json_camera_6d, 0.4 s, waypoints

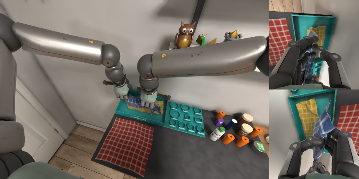R 81 61 637, 12 43 90, -28 88 -38, 0, tips 0 13 119, 23 24 147, 0 11 141, -23 18 146. L -51 28 666, 11 42 90, 29 -88 38, 0, tips 0 3 143, 23 1 143, 0 -12 148, -23 2 143. Base. Camera 650, 0 -72 -69
{"right": {"position": [0.081, 0.061, 0.637], "rotation": [0.952, 0.210, -0.223, -0.284, 0.879, -0.384], "gripper": 0.000, "thumb": [0.000, 0.013, 0.119], "index": [0.023, 0.024, 0.147], "middle": [0.000, 0.011, 0.141], "ring": [-0.023, 0.018, 0.146]}, "left": {"position": [-0.051, 0.028, 0.666], "rotation": [-0.949, -0.220, 0.224, 0.293, -0.878, 0.378], "gripper": 0.000, "thumb": [0.000, 0.003, 0.143], "index": [0.023, 0.001, 0.143], "middle": [0.000, -0.012, 0.148], "ring": [-0.023, 0.002, 0.143]}, "base": [0.000, 0.000, 0.000]}

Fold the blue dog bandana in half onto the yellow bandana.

{"right": {"position": [0.083, 0.062, 0.637], "rotation": [0.952, 0.210, -0.223, -0.284, 0.879, -0.383], "gripper": 0.000, "thumb": [0.000, 0.015, 0.116], "index": [0.023, 0.024, 0.147], "middle": [0.000, 0.002, 0.137], "ring": [-0.023, 0.018, 0.146]}, "left": {"position": [-0.048, 0.028, 0.666], "rotation": [-0.950, -0.220, 0.224, 0.292, -0.879, 0.378], "gripper": 0.000, "thumb": [0.000, -0.008, 0.137], "index": [0.023, 0.001, 0.143], "middle": [0.000, 0.002, 0.143], "ring": [-0.023, 0.002, 0.143]}, "base": [0.000, 0.000, 0.000]}
